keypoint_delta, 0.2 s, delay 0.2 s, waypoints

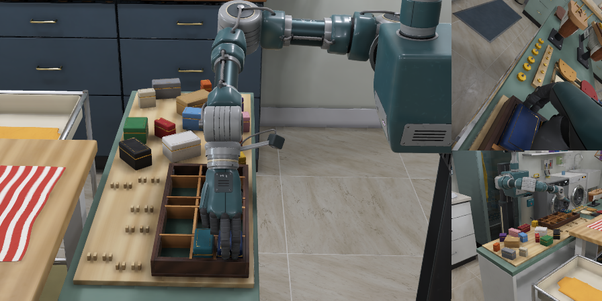R 14 782 1093, 1 100 0, -1 1 -100, 63, tips 15 8 124, 23 86 125, 6 86 126, -10 42 56, -22 41 51. Base. Camera 1647, 0 47 88, 100 -1 0

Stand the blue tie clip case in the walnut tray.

R501498501499501504497501494t500497500i500503500m500503500r500500499l501499501 B500501500
